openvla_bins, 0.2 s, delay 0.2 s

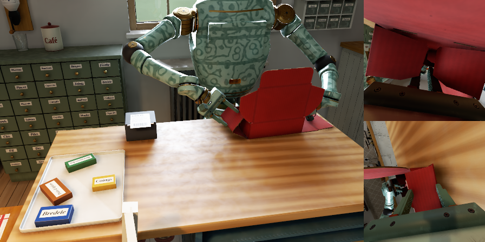R 188 -16 1162, 79 55 25, -61 76 24, 58. L 409 -40 1220, -97 26 -3, 14 44 -89, 17. Base. Camera 593, -2 -89 -45

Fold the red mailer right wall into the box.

139 127 130 120 121 150 134 128 128 128 128 128 128 40 128 128 128
